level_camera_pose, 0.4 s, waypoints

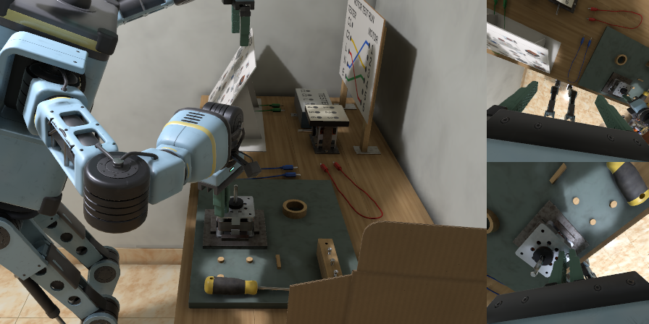R -28 637 943, 1 100 1, -47 2 -88, 8. L 1 359 1318, 0 100 0, 19 0 -98, 110. Base. Camera 734, 1 48 88, 100 -3 0
R493659486501600501453502412008 L500590579500600500519500402110 B500500500

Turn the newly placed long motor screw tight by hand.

R493659485501600501401501483000
